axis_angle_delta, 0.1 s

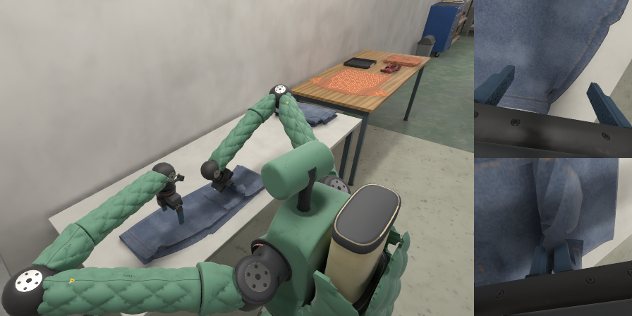R 542 -162 54, 0 -57 -82, 0 -82 57, 6. L 545 183 129, 0 0 -100, -100 0 0, 104. Base. Camera -236 599 955, 57 -60 -56, -74 -67 -5

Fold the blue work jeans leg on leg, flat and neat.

right position: 0.0 -0.1 0.0; rotation: -0.96 0.28 0.01 0.1; gripper: 0.3
left position: 0.0 0.0 -0.1; rotation: 0.97 0.24 0.04 0.1
